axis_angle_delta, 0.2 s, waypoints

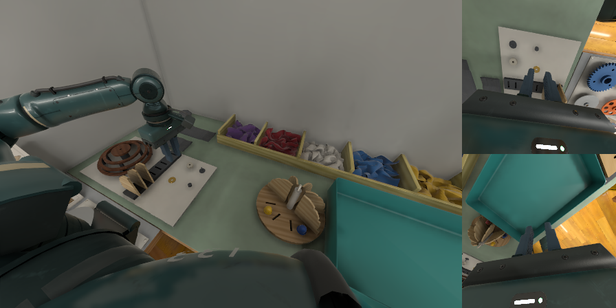R 360 -357 1101, -1 1 -100, -51 -86 0, 24. L 341 352 995, 0 -1 -100, -100 7 -1, 20. Base. Head 26 43. Camera 104 36 1325, 66 32 -68, 44 -90 0

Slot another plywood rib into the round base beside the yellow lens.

right position: 0.0 0.0 0.0
left position: -2.1 6.1 0.1; rotation: 0.13 0.06 0.99 3.5
head: -0.1 -0.2
